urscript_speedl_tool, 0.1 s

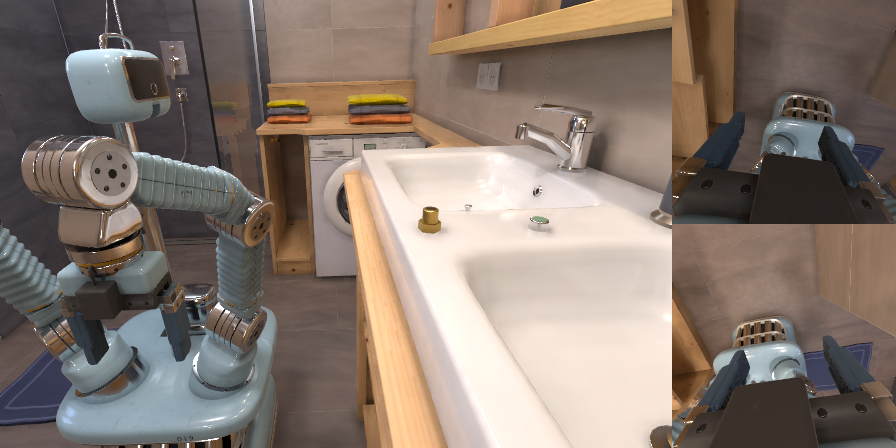R -656 307 330, 0 100 0, -100 0 -2, 94. L -251 308 340, 0 100 0, -100 0 -2, 94. Camera 1146, -1 40 92, 100 3 0

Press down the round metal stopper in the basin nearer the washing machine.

speedl(in_tool([-0.001, -0.002, 0.003, 0.00, 0.00, 0.00]), a=5) # right
rq_move(0) # right
speedl(in_tool([-0.002, -0.004, 0.004, 0.00, 0.00, 0.00]), a=5) # left
rq_move(0) # left
